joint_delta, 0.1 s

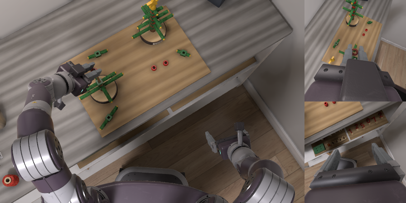R joints 30 -10 44 136 118 31 14, 332 -228 971, 56 21 -80, 35 -94 0, 94. L joints 23 16 8 119 -104 -42 55, 488 212 1081, 55 -48 -69, -65 -76 0, 21. Torso joints 721. Base. Camera 148 8 2163, 22 1 -97, 7 -100 1

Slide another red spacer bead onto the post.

L500510514500526506467479 B500500500
